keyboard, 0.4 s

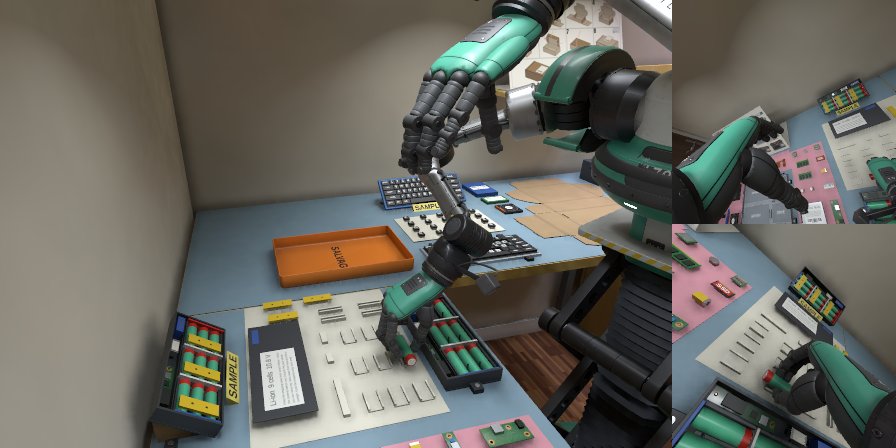R 109 504 588, 1 100 1, -98 1 -21, 14, tips 15 32 124, 23 62 125, 6 61 125, -10 40 63, -21 39 57. L 126 123 458, 0 100 0, 90 0 44, 96, tips 15 12 123, 21 -106 124, 4 -106 125, -13 -107 122, -28 -104 102. Base. Camera 531, -1 41 91, 100 3 0

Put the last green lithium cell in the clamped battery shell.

R> d9 r31 w14 k1 q23 x14 thumb -1 3 -1 index 0 -3 0 middle 1 -3 0 ring 0 0 -3 little 0 2 -3
